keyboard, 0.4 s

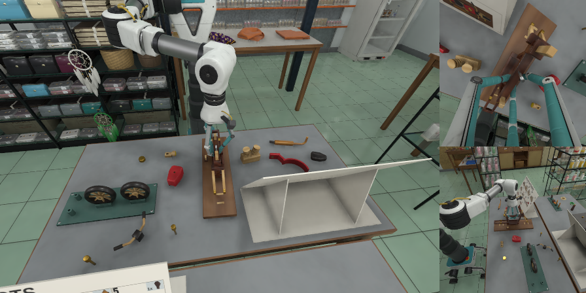R -13 488 480, 0 100 0, -100 0 -7, 5, tips 0 -7 199, 8 6 198, -8 5 198. Base. Camera 1411, 0 69 72, 100 0 0

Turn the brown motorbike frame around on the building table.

> f3 x2
